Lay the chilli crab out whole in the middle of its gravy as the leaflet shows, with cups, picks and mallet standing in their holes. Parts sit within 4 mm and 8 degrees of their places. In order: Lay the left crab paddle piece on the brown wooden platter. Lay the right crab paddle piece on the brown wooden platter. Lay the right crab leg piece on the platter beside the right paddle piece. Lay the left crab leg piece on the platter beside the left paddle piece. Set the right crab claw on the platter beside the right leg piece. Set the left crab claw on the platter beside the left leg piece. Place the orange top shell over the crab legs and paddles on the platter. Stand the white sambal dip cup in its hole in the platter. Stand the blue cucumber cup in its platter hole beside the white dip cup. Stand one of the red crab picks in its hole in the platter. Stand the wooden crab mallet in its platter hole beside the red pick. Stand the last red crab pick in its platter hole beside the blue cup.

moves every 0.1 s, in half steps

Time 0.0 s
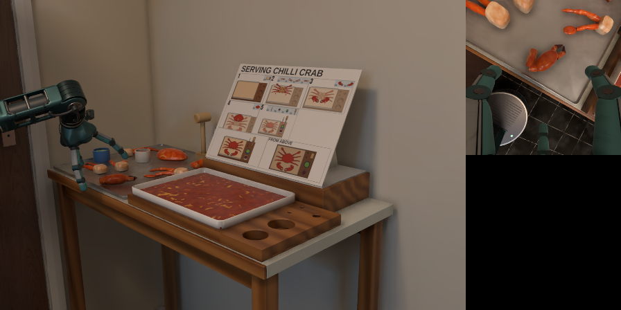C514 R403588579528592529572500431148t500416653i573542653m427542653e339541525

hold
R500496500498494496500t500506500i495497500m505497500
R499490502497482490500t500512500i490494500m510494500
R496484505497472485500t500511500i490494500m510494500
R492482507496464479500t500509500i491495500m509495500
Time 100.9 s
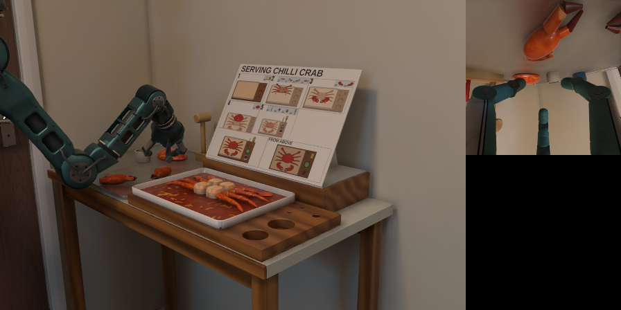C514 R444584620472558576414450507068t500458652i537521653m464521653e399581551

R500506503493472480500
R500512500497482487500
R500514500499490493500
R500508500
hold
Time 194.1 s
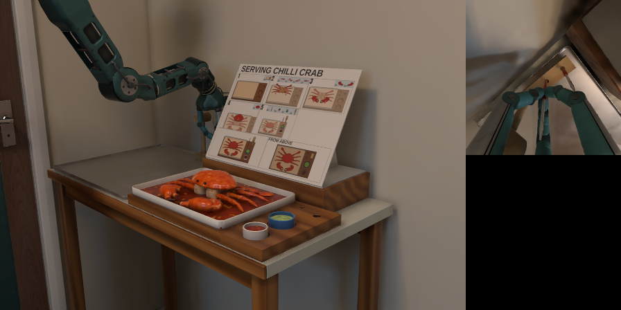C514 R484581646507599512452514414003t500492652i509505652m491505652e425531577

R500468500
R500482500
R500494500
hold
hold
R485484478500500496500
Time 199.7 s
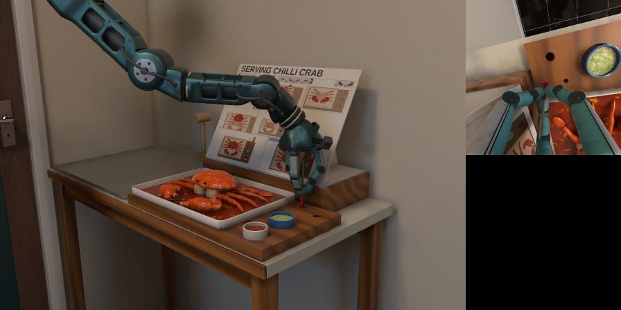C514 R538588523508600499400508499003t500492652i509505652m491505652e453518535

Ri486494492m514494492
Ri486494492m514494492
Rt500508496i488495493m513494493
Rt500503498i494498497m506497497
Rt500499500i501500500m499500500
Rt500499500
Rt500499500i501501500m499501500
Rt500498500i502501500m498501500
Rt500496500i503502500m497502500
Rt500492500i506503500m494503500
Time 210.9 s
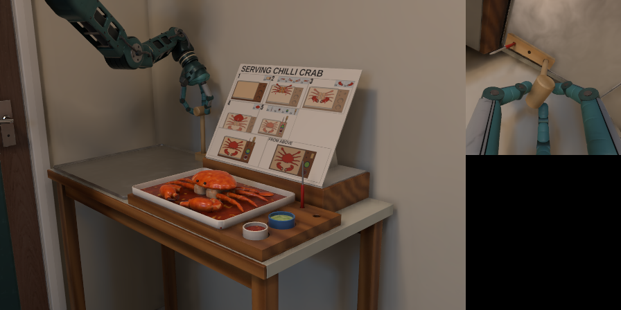C514 R472560658514598513433500574038t500470653i521512651m477514652e423512605

R500462500i495495498m510490495
R500474500i495495498m510490495
R500488500i495494498m510489495
Ri495494498m510489495
Ri495494498m509488495
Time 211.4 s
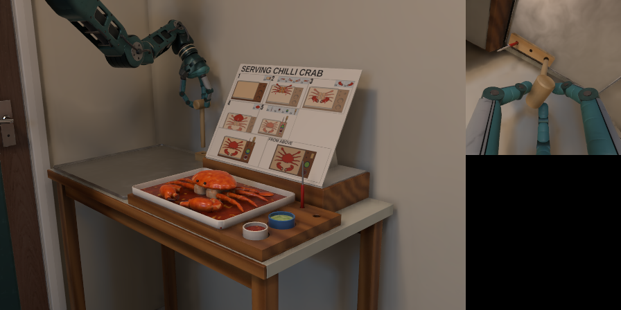C514 R472556658514598513433500574038t500470653i521512651m477514652e423511606

Ri495494497m509488495
R499504486498494499500i496494498m509488495
R496514459499484497500i496494498m509488495
R492520429500478496500i497494498m509488495
R484516409500474496500i497494498m509487495
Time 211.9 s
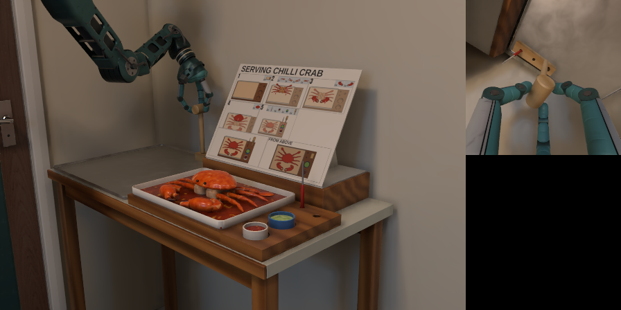C514 R471559648515598514424502565038t500470653i521512651m476514652e420520597

R478512401498474495500i497494498m509487495
R474506399498476495500i497494498m508487495
R473498400497476496500i497494498m508487495
R474490403496478495500i498494498m508487495
R478482403494484494500i498494498m508487495
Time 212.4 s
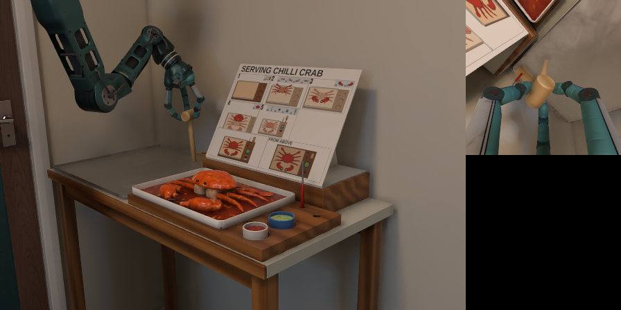C514 R463558620516598516412507546038t500470653i521512651m477514652e410537573

R486476403492488493500i498494498m508487495
R504470406492494493500i498494498m508487495
R526466412491500495500t500515494i498493498m508487495
R546468418490508497500i499493499m508487495
R562474425492512498500i499493499m508487495
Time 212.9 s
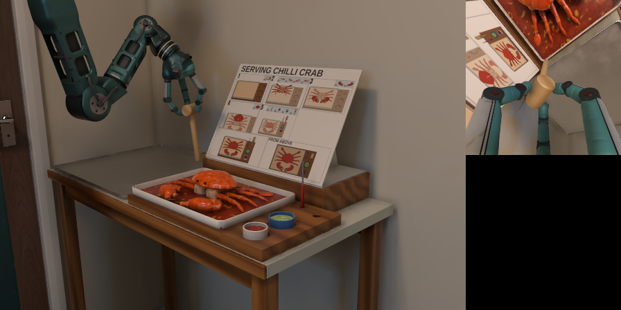C514 R469550595520598509412514545038t500470652i522512651m476514652e407540562

R572480428497514498500i499493499m508487495
R573484426500514500500i499493499m508487495
R571488425499514502500i499493498m508487495
R571490425501514503500i499492498m508487495
R571492425502512501500i499492498m508488495
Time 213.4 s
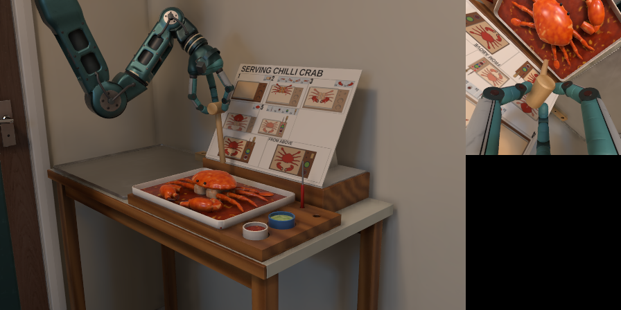C514 R489547574519598506418512556038t500470652i522512651m476514652e419538560

R571496425502510501500i500492499m508488495
R570498424503510504500i500492499m508488495
R569498422504510505500i500492499m508488495
R567500421504508505500t499515494i500492499m509488495
R565502420504508505500t499515494i500492499m509488495
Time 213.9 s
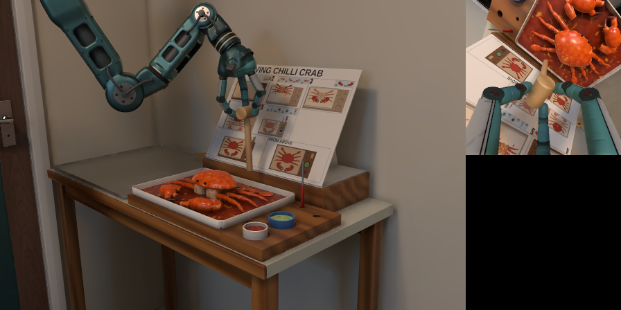C514 R507547552515599509423506563038t500470652i522513651m476514652e433533552

R565504417504508505500i500492499m509488495
R563504416504508505500i500492499m509488495
R560506417505508503500i500492499m509488495
R558510416505508503500i500492498m509488495
R559514418504510500500i500492498m509488495
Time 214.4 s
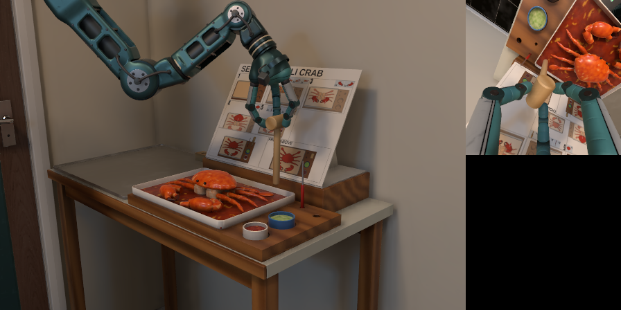C514 R524549528511599513428499569038t500470652i522513651m476514652e446525541

R562520422501512498500i500492499m509488495
R564528430499512497500i500492499m509488495
R566532443498512495500i500492499m509488495
R557532459497510494500i500492499m509488495
R541532475496506495500i500492499m509488495
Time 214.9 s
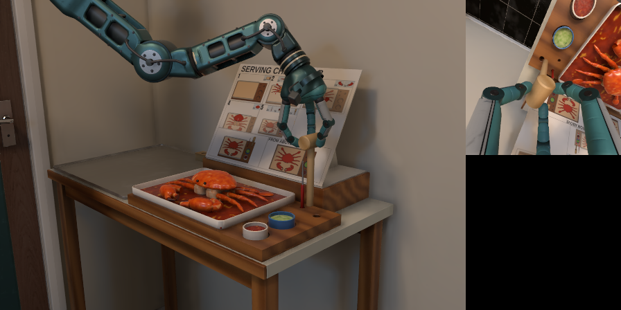C514 R540557512514598512435500576038t500470652i522513651m476514652e457514532

R523524488497504496500i500492499m509488495
Ri500492499m509488495
R501500503i500492499m509488495
Ri500492499m509488495
Ri500492499m509488495
